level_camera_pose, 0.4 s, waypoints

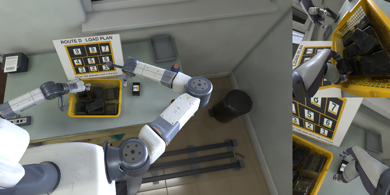R -113 913 452, -20 92 -33, 5 35 94, 67, tips 15 6 125, 24 89 126, 6 88 125, -10 40 66, -21 39 59. L -380 971 416, -12 95 30, -93 0 -38, 46, tips 15 -16 124, 24 -77 125, 6 -77 125, -10 -40 62, -21 -39 56. Base. Camera 1052, 1 93 36, 100 -1 0
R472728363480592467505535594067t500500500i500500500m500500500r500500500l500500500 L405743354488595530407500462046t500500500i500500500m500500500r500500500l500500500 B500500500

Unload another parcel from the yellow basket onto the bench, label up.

R466723363458580456501548587068t500499500 L408729354505596527413517453031t502474494i499515497m500514496r500500496l500500496
